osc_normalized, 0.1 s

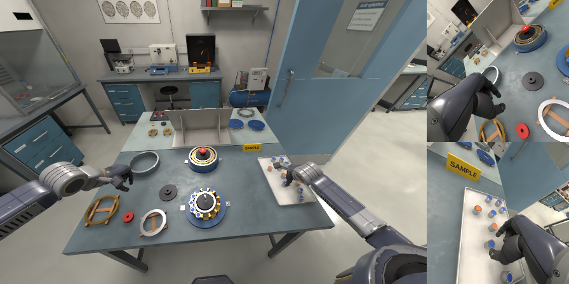R 509 -416 53, 0 0 -100, 87 -50 0, 19, tips 15 23 125, 15 71 125, 7 43 74, -10 40 66, -22 39 60. L 461 310 173, 0 0 -100, -99 17 0, 6, tips 15 -32 125, 16 -62 125, 6 -44 74, -10 -40 66, -22 -39 60. Base. Camera 117 -6 681, 75 -6 -65, -8 -100 0

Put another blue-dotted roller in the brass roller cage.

[0.002, 0.004, -0.038, 0.000, 0.000, 0.000, 0.79, 0.000, 0.000, 0.000, 0.000, 0.000, 0.000, 0.000, 0.000, 0.000, 0.000, 0.000, 0.000, 0.000, 0.000, 0.000, 0.000, 0.000, 0.000, 0.000, 0.000, 0.000, 0.89, 0.000, 0.000, 0.000, 0.000, 0.000, 0.000, 0.000, 0.000, 0.000, 0.000, 0.000, 0.000, 0.000, 0.000, 0.000, 0.000, 0.000, 0.000]
